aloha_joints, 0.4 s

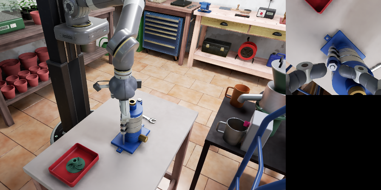R joints 5 70 -65 74 38 86 138, 584 -417 185, 0 0 -100, -59 81 0, 20, tips 0 -24 158, 30 119 162, 0 20 160, -30 117 163. Torso joints 880. Camera 889 -948 713, -32 75 -58, 90 42 5
[0.089, 1.224, -1.129, 1.299, 0.659, 1.508, 2.403, 0.13, 0.000, -0.024, 0.158, 0.030, 0.119, 0.162, 0.000, 0.020, 0.160, -0.030, 0.117, 0.163, 0.880]

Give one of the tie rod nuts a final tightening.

[0.081, 1.151, -1.104, 1.312, 0.583, 1.511, 2.230, 0.13, 0.000, -0.023, 0.158, 0.030, 0.124, 0.158, 0.000, 0.020, 0.160, -0.030, 0.124, 0.157, 0.880]
